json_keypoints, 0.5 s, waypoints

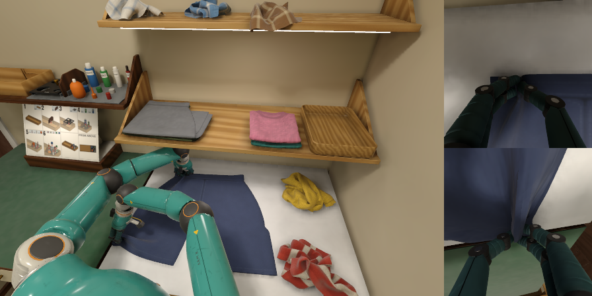R 304 333 800, -23 29 -93, -95 -29 15, 0, tips 0 -10 146, 12 8 146, -12 4 147. L 710 290 802, 29 23 -93, 29 -95 -14, 0, tips 0 7 146, 12 -5 148, -12 -8 147. Base. Camera 26 -250 1601, 72 34 -60, 42 -91 -1
{"right": {"points": [332.4, 298.3, 911.3, 313.8, 336.3, 798.5, 294.9, 330.6, 801.5], "thumb": [0.0, -9.9, 145.6], "index": [11.5, 8.2, 146.0], "middle": [-11.5, 4.1, 147.1]}, "left": {"points": [675.0, 262.1, 913.3, 712.9, 280.1, 800.5, 707.2, 299.1, 803.3], "thumb": [0.0, 7.0, 145.6], "index": [11.5, -4.7, 147.7], "middle": [-11.5, -7.6, 147.0]}, "base": [0.0, 0.0, 0.000]}

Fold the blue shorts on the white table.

{"right": {"points": [335.3, 286.7, 964.5, 319.0, 329.1, 853.0, 300.2, 322.6, 855.0], "thumb": [0.0, 3.8, 139.3], "index": [11.5, -2.6, 142.6], "middle": [-11.5, -7.6, 141.8]}, "left": {"points": [665.4, 256.8, 930.4, 713.7, 278.1, 822.2, 708.0, 297.0, 825.2], "thumb": [0.0, -21.8, 127.4], "index": [11.5, 20.7, 133.0], "middle": [-11.5, 14.4, 135.4]}, "base": [-0.1, -0.1, 0.000]}
